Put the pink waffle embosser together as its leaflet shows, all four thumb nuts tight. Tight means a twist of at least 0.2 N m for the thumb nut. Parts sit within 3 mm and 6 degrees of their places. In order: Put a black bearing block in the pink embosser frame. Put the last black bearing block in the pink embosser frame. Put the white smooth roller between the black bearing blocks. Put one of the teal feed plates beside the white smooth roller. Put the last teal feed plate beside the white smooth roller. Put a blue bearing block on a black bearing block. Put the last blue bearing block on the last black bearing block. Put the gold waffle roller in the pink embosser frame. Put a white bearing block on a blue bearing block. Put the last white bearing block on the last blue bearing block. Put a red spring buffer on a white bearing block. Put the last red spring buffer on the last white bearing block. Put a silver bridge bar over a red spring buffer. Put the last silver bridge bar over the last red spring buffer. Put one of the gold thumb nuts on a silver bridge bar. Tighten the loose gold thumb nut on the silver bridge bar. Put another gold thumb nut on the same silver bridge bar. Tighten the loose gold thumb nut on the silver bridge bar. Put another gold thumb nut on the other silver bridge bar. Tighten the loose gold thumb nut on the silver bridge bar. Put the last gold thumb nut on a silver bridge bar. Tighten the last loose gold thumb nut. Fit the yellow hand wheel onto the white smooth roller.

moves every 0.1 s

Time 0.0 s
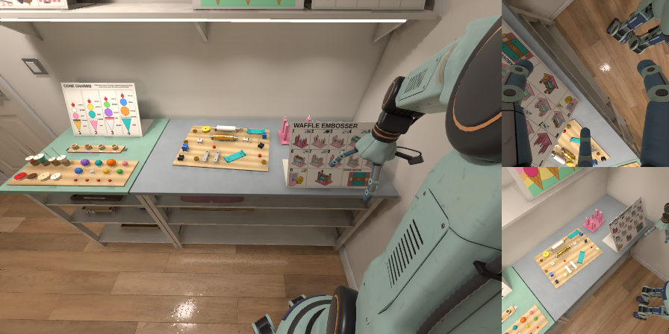C546 R580609345500600500408500460142t500418647i571541647m429541647e545510276

Rt500501500i499499500m501499500
Ri496498501m504498501
Rt500516505i483490505m517490505
Rt500516505i483490505m517490505
Rt500515504i483490504m517490504
Rt500508501i483490502m517490502
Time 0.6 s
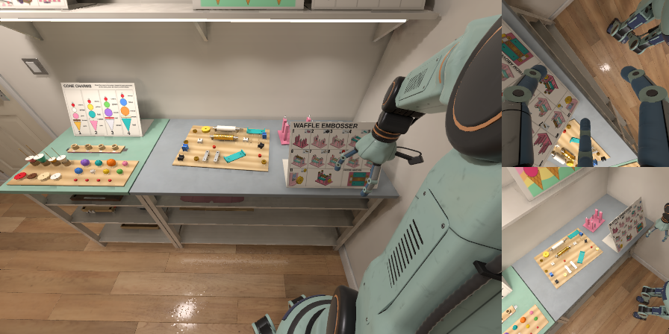C546 R580609345500600500408500460107t500435652i552530652m448530652e545510276

Rt500506500i483490501m517490501
Rt500506500i483490500m517490500
Rt500507500i483490499m517490499
Rt500508499i483490497m517490497
Rt500509498i485492496m515492496
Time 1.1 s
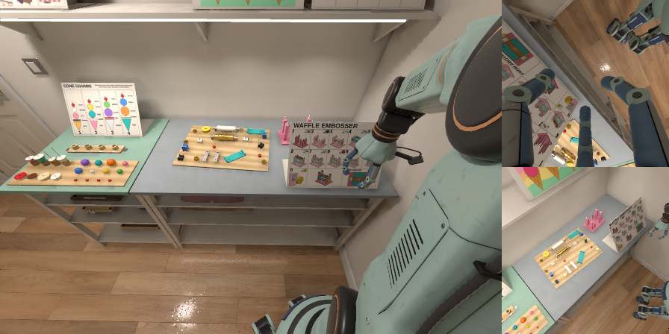C546 R580610345500600500408500460061t500446651i527515651m473515651e545510276

Rt500509498i489494496m511494496
Rt500510497i492496496m508496496
Rt500510497
R500496501
R499488501i499499500m501499500e500489500
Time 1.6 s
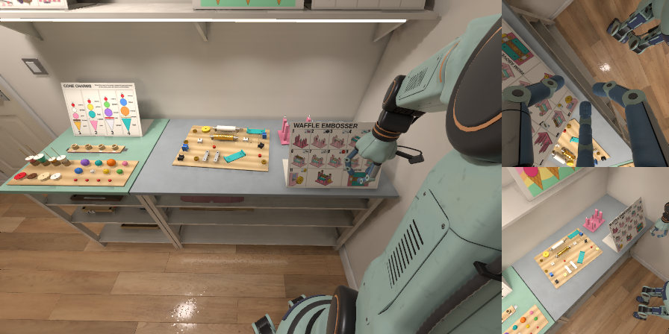C546 R580609345500600500408500460037t500460647i517510646m483510646e545510276

R499481501501500500500e502478500
R499478503e503473501
R499483502e504476502
R501488499499500500500e503482502
R502496496
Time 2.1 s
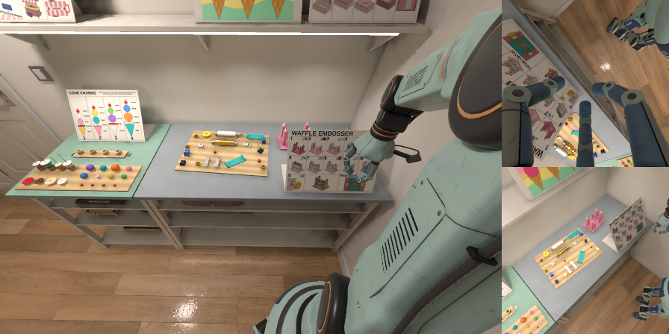C546 R580610346499600501408500460036t500460647i516509647m484509647e546510276

R501501497
hold
hold
hold
R490504504500511500500
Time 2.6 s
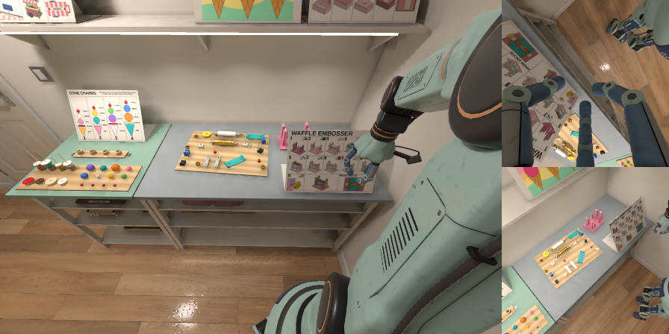C546 R580610346500600500408500460036t500460647i516509647m484509647e546509277

R481508505500523500500
R474510505500530500500
R470511505500535500500
R468512506500537500500
R468513507500537500500
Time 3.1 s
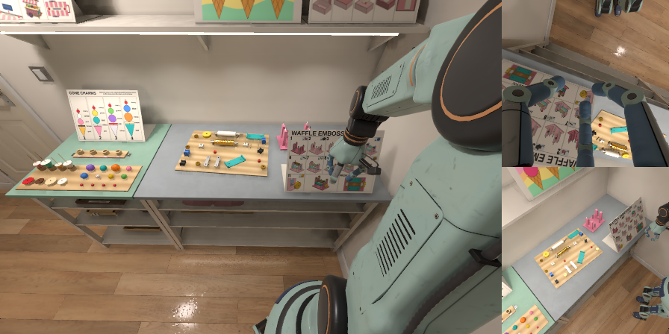C546 R566615349500600500401500516036t500460647i516509647m484509647e544509278

R469512507500537501500
R469512506501538501500
R468513506501538501500
R468513506500538501500
R468512507500538501500
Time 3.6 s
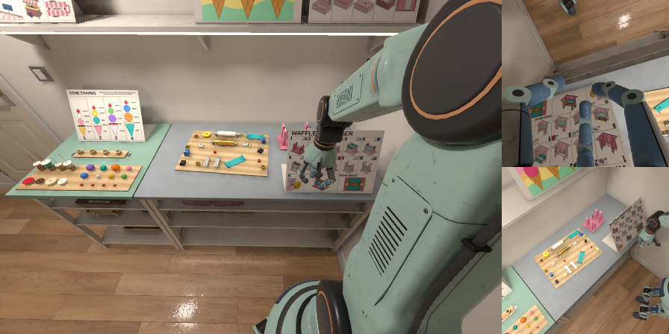C546 R547623353500600500440500580036t500460647i516509647m484509647e541510282

R468512507500537500500
R469512506500537500500
R469512506501538501500
R469513506501538501500
R468513506501537501500
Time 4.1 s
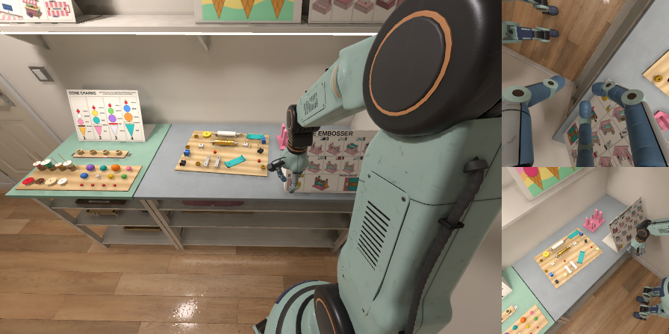C546 R532629356501600500500500600036t500460647i516509647m484509647e537513289

R468512506501537501500
R468512506500538501500
R469512507500538500500
R469513506500537500500
R468513506501537501500
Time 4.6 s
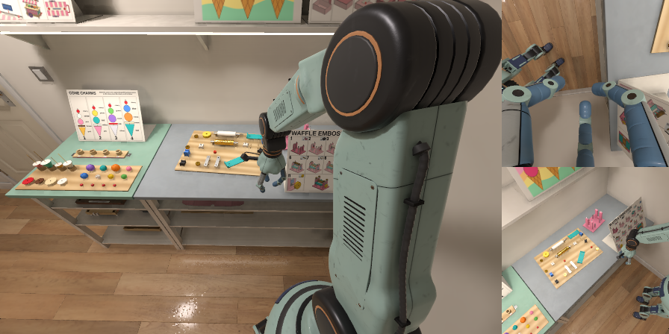C546 R513637360501600499569500572036t500460647i516509647m484509647e530517297

R468513506501537501500
R469512506500538501500
R470512506500537500500
R471512506501535500500
R473510505501531501500
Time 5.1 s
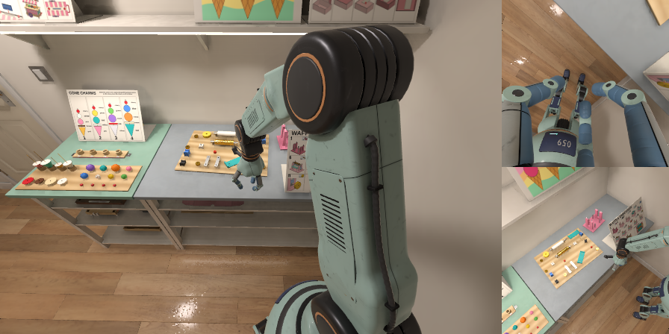C546 R497643363501600499599499512036t500460647i516509647m484509647e522522305

R481507503501523501500
R488505502500515500500
R494502501500507500500
hold
R500500500
hold
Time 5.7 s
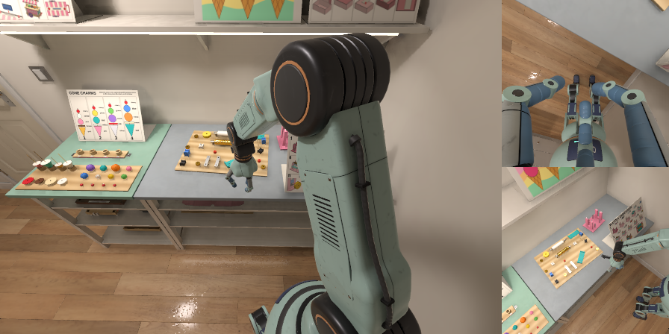C546 R492645364501600500600499493036t500460647i516509647m484509647e519525307

hold
B506502495
B517504485
B529507474
B539510465
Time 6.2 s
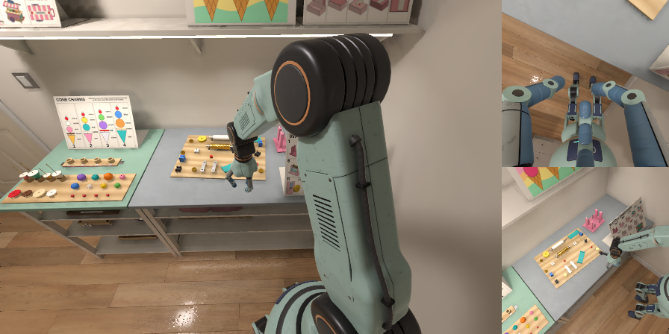C546 R492645365500600500600500493036t500460647i516509647m484509647e519525305

B548512458
B555513451
B561513446
B562513445
B562514445
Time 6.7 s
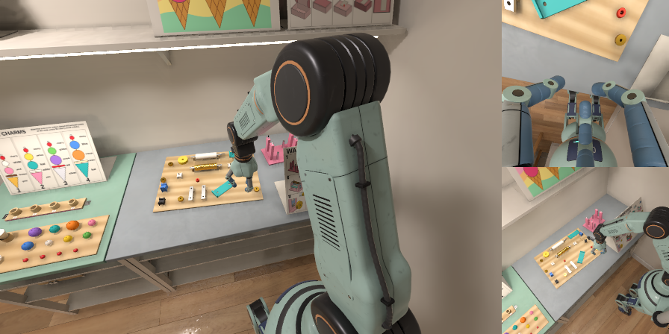C546 R492645364500600500600499493036t500460647i516509647m484509647e520525303

B560513447
B555512451
B547511457
B539510465
B529507474
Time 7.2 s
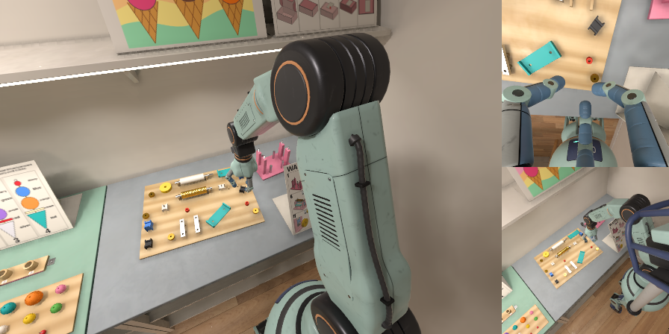C546 R492645364501600499600499493036t500460647i516509647m484509647e520525305

B518504484
hold
hold
hold
hold
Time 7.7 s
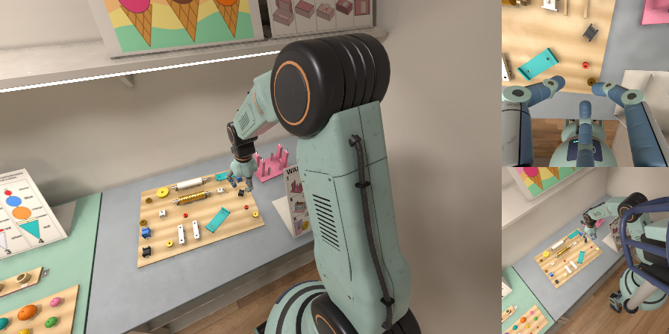C546 R492645365500600500600500493036t500460647i516509647m484509647e518525308

hold
hold
hold
hold
hold
hold
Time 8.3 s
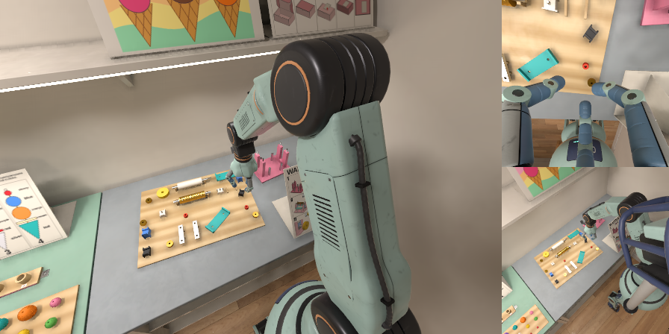C546 R492645364501600500600499493036t500460647i516509647m484509647e519525307

R499512509
R498525518
R497533523
R496535525
R497536525
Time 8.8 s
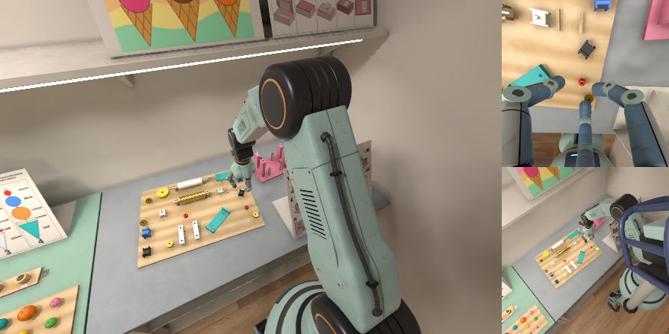C546 R491658374501600499600499493036t500460647i516509647m484509647e515535318

R497534524
R498526519
R498517512501500501500
R499508506
R500502502
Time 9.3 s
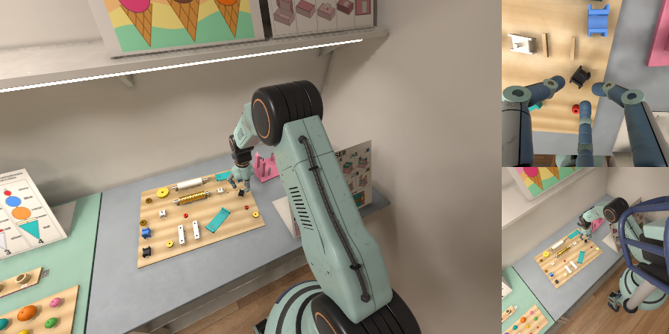C546 R489670382500600499600500493036t500460647i516509647m484509647e512546327

hold
hold
R501508498501506500500
R502516497501512500500
R501520498500511500500
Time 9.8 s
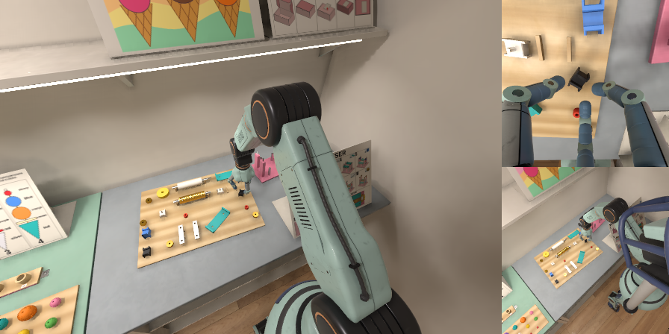C546 R490673382500600501599500484036t500460647i516509647m484509647e512547328

R501521499500506500500
R500519500
R500513500500501500500
R500507500
hold
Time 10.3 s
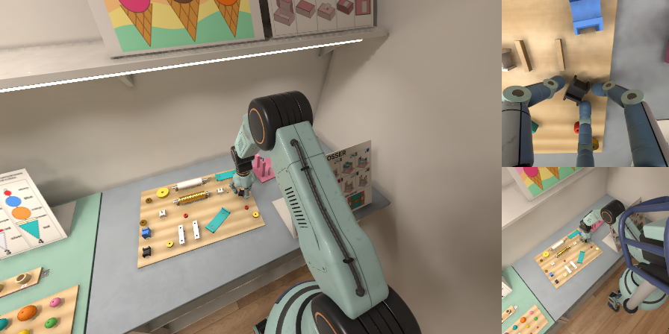C546 R490681382500600500598500479036t500460647i516509647m484509647e511552331

hold
hold
Rt500509500i496498500m504498500
hold
Rt500509500i495498500m505497500
Rt500509499i495497499m505497499
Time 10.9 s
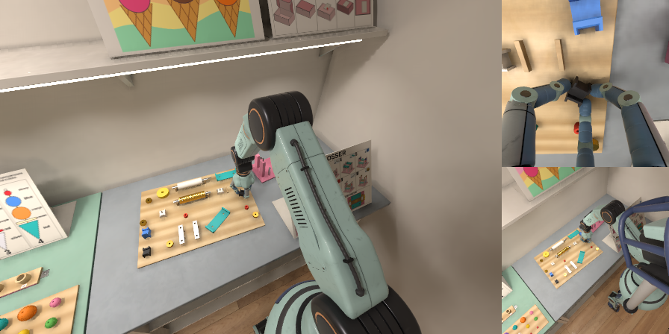C546 R490682382500600500598500479023t500470647i512507647m487507647e511552331

Ri494497499m506497499
Rt500509499i494496498m506496498
Rt500510499i494495498m506495498
Rt500511498i495494497m505494497
Rt500513496i497494498m503495498
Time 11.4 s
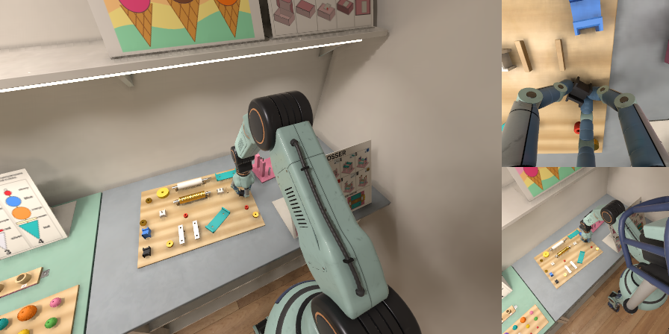C546 R490682382500600500598500479016t500473648i508507647m492507647e511552331

Rt500514494i499494498m501495498
Ri500494499m501495499
hold
R500499500
R500492500
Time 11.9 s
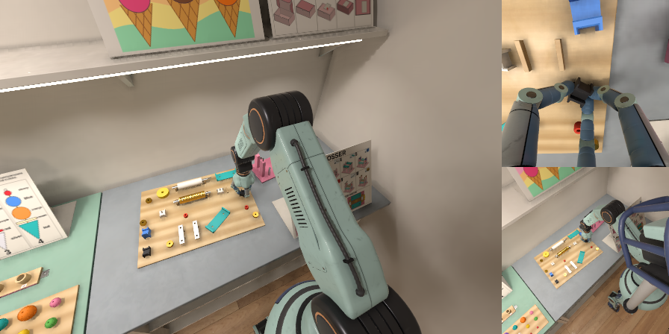C546 R490681382500600500598500479017t500475647i509508647m492509647e511552331

R500485500
R500476500
R500472500
R500476500
R500484500
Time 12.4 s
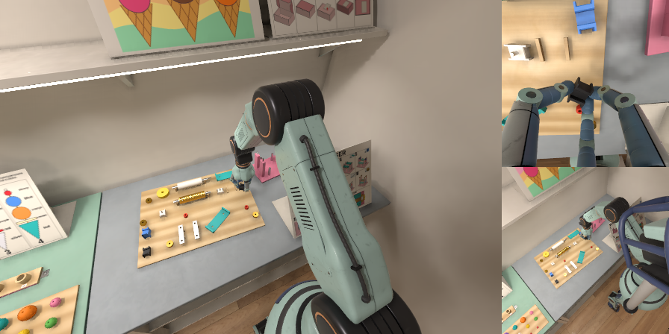C546 R490669382500600500598500479017t500475647i509508647m492509647e513545327

R500492500
R500497500
hold
hold
R502486502500499500500
R505471506500498500500
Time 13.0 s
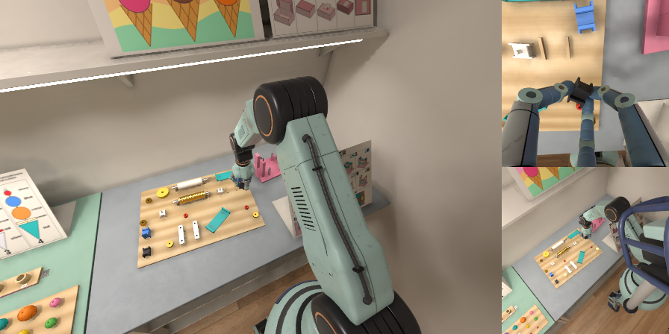C546 R491665382500600500598500479017t500475647i509508647m492509647e514542325

R510459511500496500500
R515453516500494499500
R522455524500491499500
R529462532500488500500
R535474538500486500500
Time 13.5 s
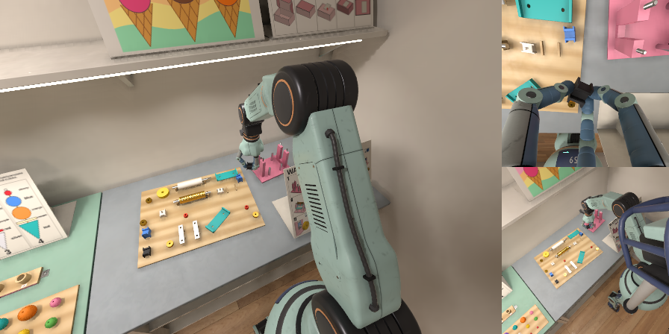C546 R500643393500600501600500493017t500475647i509508647m492509647e522535322

R538485541500485499500
R538494541500485499500
R539498543501484499500
R540500542501484499500
R540501542501484499500
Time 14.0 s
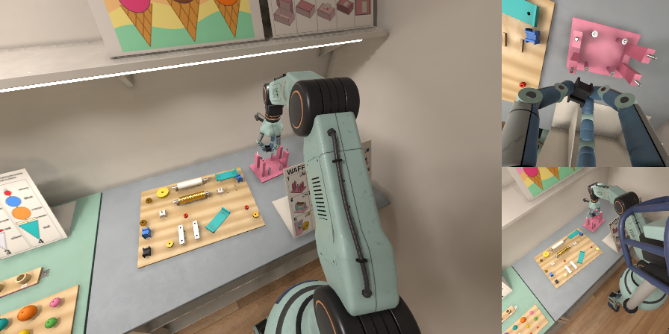C546 R522638415501600501597499523017t500475647i509508647m492509647e531547334

R540501542501484499500
R537503540501485499500
R532511534501488499500
R523519525501491500500
R512521514501495500500
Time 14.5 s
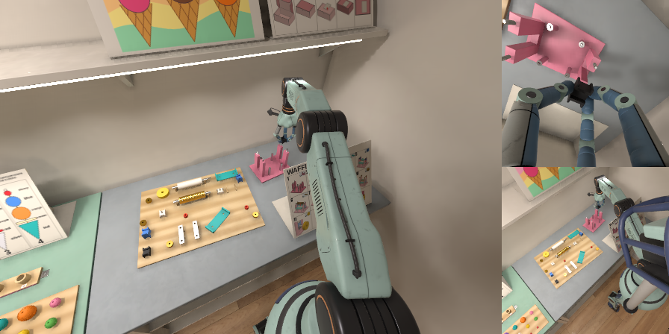C546 R540643434501600502589498546017t500475647i509508647m492509647e540572347

R504517505
R500509501
hold
R500500500
hold
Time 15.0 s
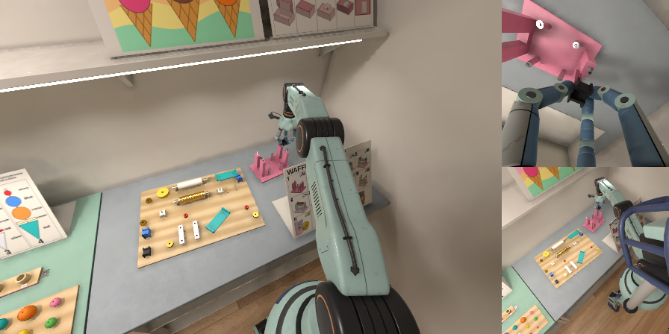C546 R541647436501600502588498547017t500475647i509508647m492509647e540575348

hold
R501507500
R502513500499499499500
R501513500
R500510500
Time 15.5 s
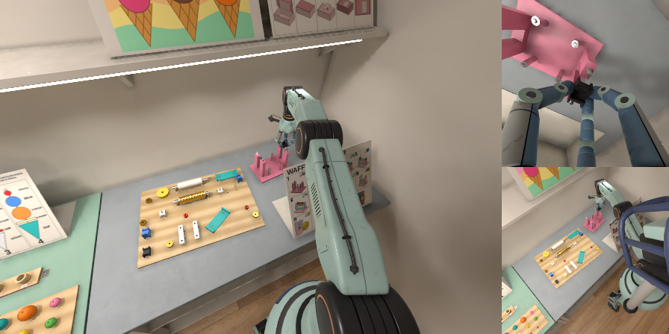C546 R542651435502600502588498548017t500475647i509508647m492509647e540578348

R500506499
hold
hold
hold
R499502501500501500500
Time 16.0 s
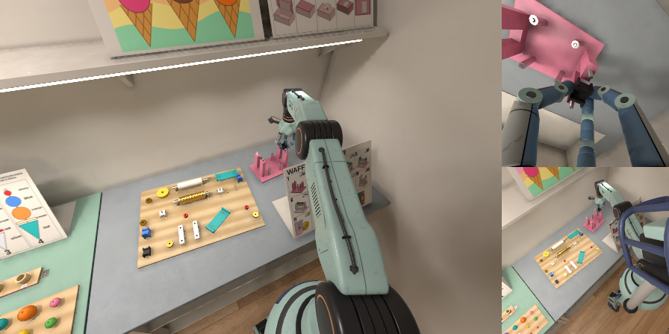C546 R542653435502600502588497548017t500475647i509508647m492509647e540578349

R499505501
R500507501
R500506500
hold
hold
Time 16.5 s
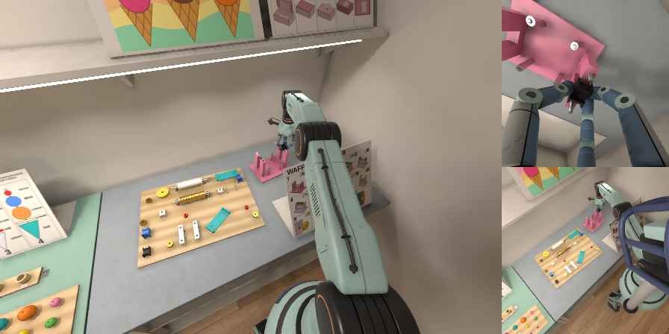C546 R541655436502600502588497547017t500475647i508508647m492509647e540579349

R500502500
hold
R500501500
R500497500
R500493500
R500494500
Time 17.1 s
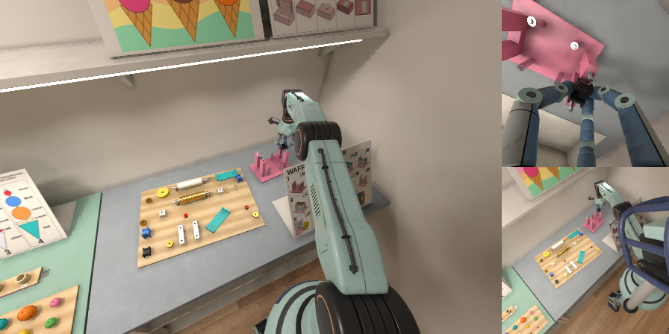C546 R541654436502600502588498547017t500475647i509509647m492509647e540579349

R500497500
hold
hold
R500503500
R500505500500499499500
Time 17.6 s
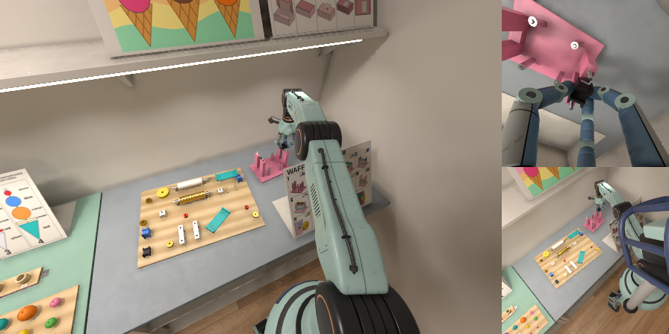C546 R541654436502600502588497547017t500475647i509509647m492509647e540579349

R500506500
R500506500
hold
hold
hold
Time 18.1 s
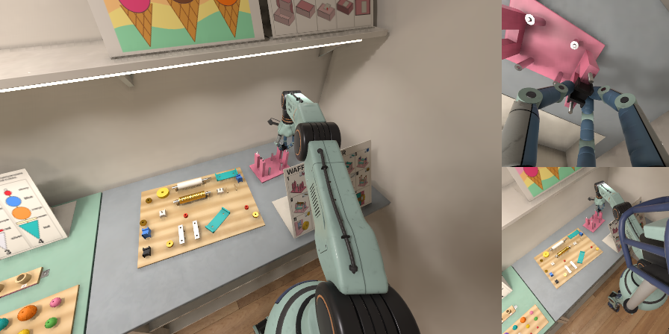C546 R542655436503600502588497548017t500475647i508509647m492509647e540580349

hold
hold
R499510500
R499521500
R500526500
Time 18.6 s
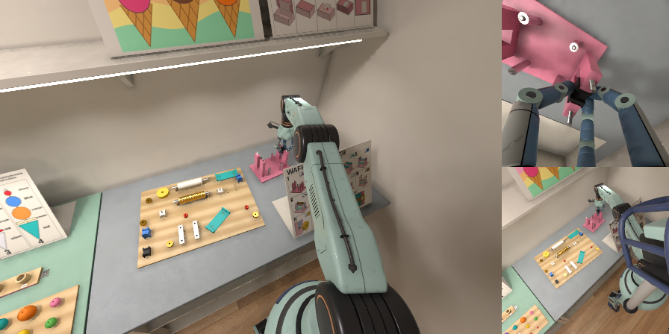C546 R541661435503600501588497548017t500475647i508509647m492509647e540582349

R500525500
R500525500
R500525500
R500521500
R500515500
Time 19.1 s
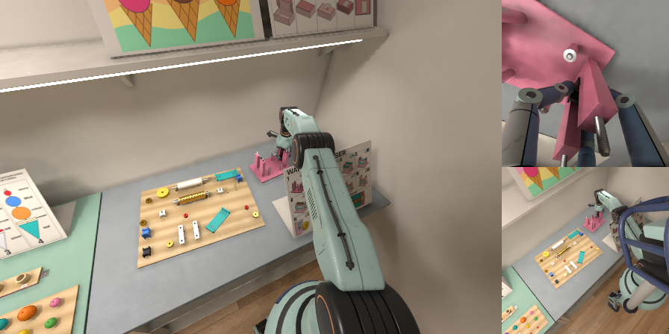C546 R541674435503600501588497548017t500475647i509509647m492509647e540589351

R500508500
R500503500
hold
hold
Rt500492500i504502500m496502500
Rt500493499
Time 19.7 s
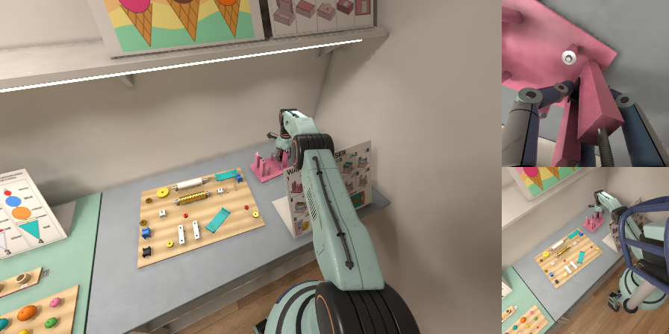C546 R542675436503600502588497548018t500474647i509509647m492509647e540590351

Rt500495498i504502500m496502500
Rt500492499i504502499m496502499
Rt500490500i503502500m497502500
Rt500492501i501501500m499501500
Ri502499501m498499501
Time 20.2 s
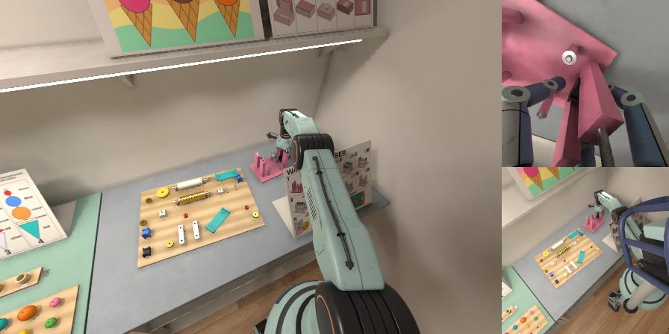C546 R541675436503600502588497548034t500461646i514512647m487512647e540590351

Rt500500501i502498500m498498500
Rm498498500
Rm498499499
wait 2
R500485500m499499500
R500469500
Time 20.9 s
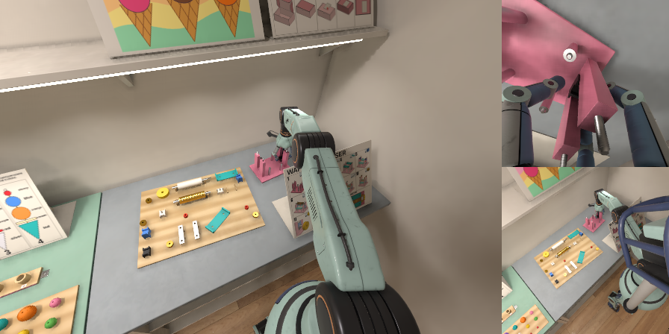C546 R542671436503600502588497548036t500461647i516510647m484510646e540588350

R500459500
R500454500
R500452500
R498453498499499500500i501500500
R488458490499493500500
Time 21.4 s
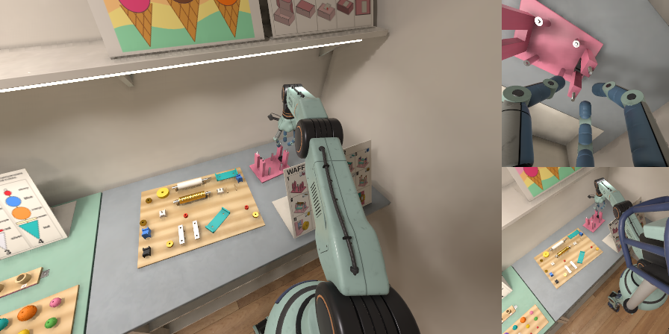C546 R541646435503600502587497550036t500461647i516510647m483510647e540576348

R475466480499486500500
R463479470499479500500
R456493463499474500500
R453499460499472500500
R453500460499473500500
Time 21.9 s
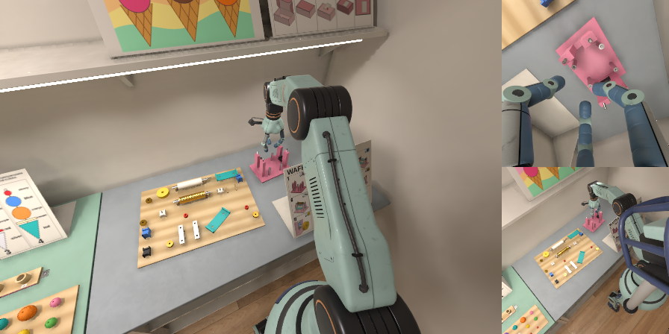C546 R519639417502600502557497582036t500461647i517510647m483510647e530551336

R453500460498473500500
R453500460498472500500
R453501460498472500500
R454503461499473500500
R453505460499472500500
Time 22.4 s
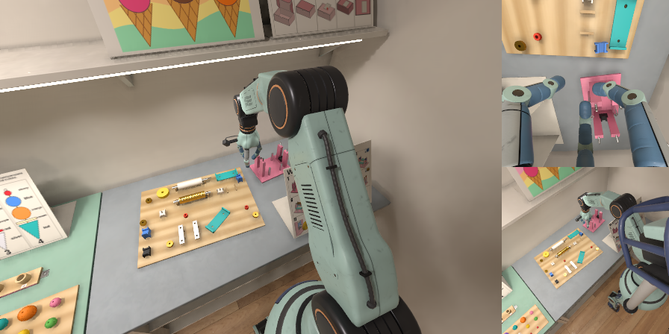C546 R496640397502600502514498599036t500461647i517510647m483509647e519538323

R453505460498472500500
R453507461498473500500
R453509461499473501500
R453511461499473501500
R454511461499473500500
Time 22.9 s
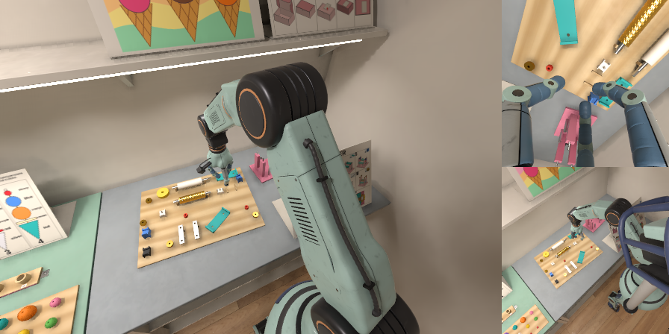C546 R467645374502600501457500591036t500461647i517510647m483509647e507534314

R455512461499473500500
R455512461499473501500
R454513460499473501500
R454512461499474500500
R454511462499474500500
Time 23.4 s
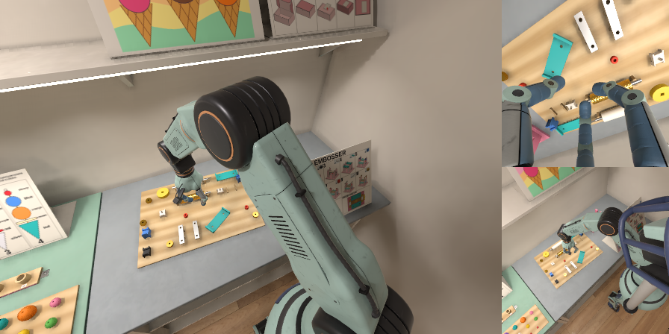C546 R442652353502600501419501558036t500461647i517510647m483509647e494537307

R453512461499473501500
R454512461499473501500
R454513460499473501500
R455512461499473501500
R455512461500473501500
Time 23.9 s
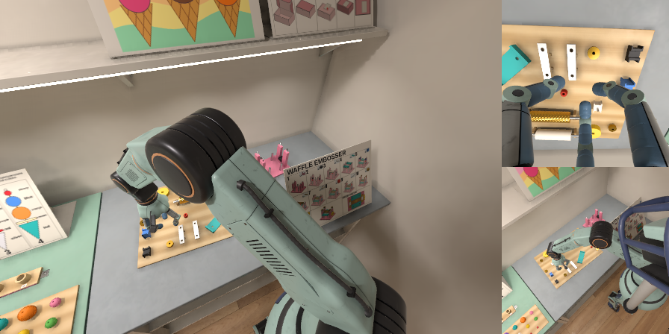C546 R417658332501600500401501510036t500461647i517510647m483509647e479544298

R454512461500473501500
R455513462499474500500
R462518467499477500500
R472522475500483501500
R484521486500490501500
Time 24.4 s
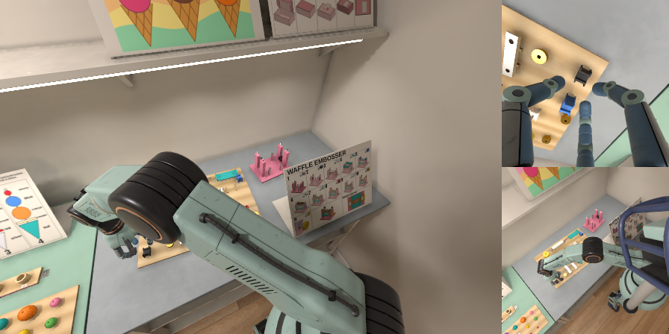C546 R397668315501600500405501470036t500461647i517510647m483509647e466557290

R493518495500496501500
R499510500
hold
hold
R500500500
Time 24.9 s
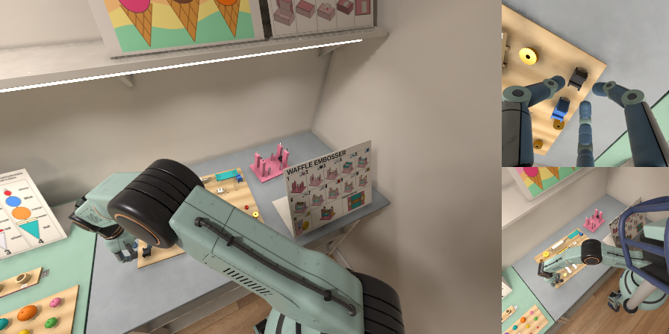C546 R396671314500600500405500468036t500461647i517510647m483509647e463560290

R500502500
R500508501
R500515502499499500500
R500519502
R500519501
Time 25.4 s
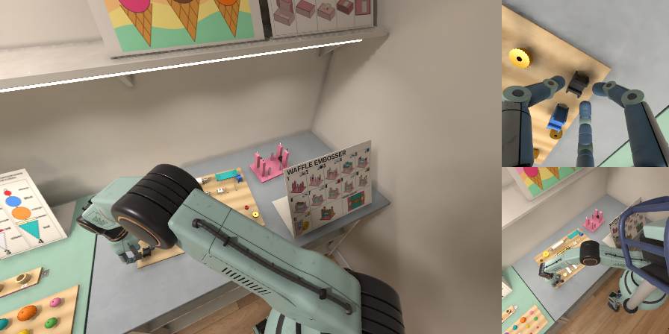C546 R396678315500600499405500467036t500461647i517510647m483509647e462564291

R500515500
R500511500
R500505500
R500502500
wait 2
Rt500510500i496497501m504498501
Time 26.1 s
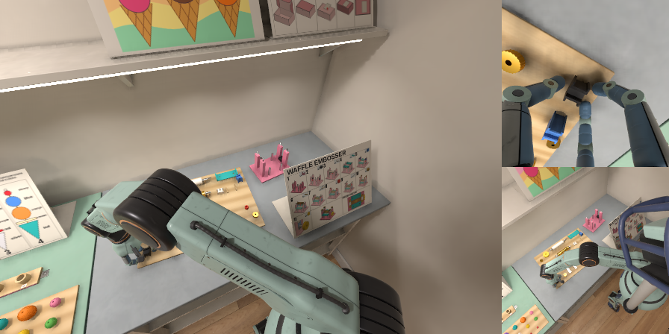C546 R396682315500600499405500467036t500461647i517510647m483509647e461567292

Rt500509500i496497500
Rt500509500i495497500m505497500
Rt500508499i494496498m506496498
Ri493496498m507496498
Rt500509499i493496498m507496498
